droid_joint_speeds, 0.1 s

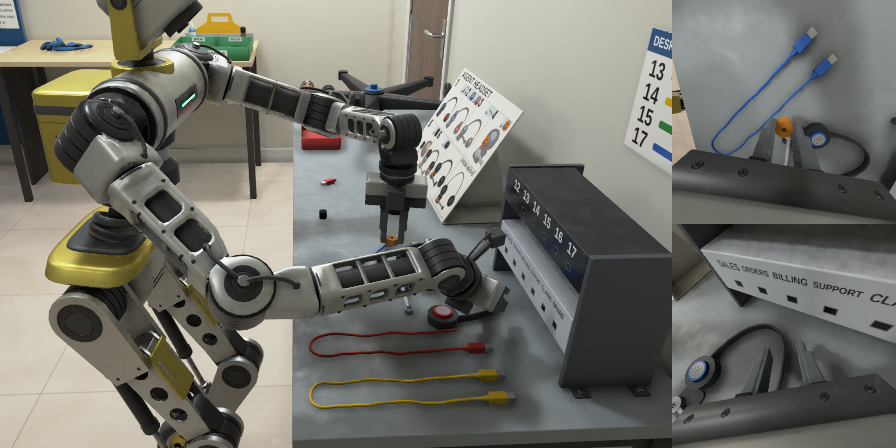R joints 51 27 -48 64 -106 47 -32, 649 -125 41, 52 56 -64, 73 -68 0, 34. L joints 70 10 -70 77 -113 101 150, 481 18 80, -2 0 -100, 100 -3 -2, 22. Torso joints 385. Base. Camera 434 -986 616, -5 89 -46, 100 7 1

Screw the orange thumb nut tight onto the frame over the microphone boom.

[0.02, -0.01, -0.01, -0.02, 0.00, 0.04, 0.00, 0.69, 0.06, -0.58, -0.03, -0.86, -0.12, -0.19, 0.21, 1.00, -0.001, 0.000, 0.000, 0.00]
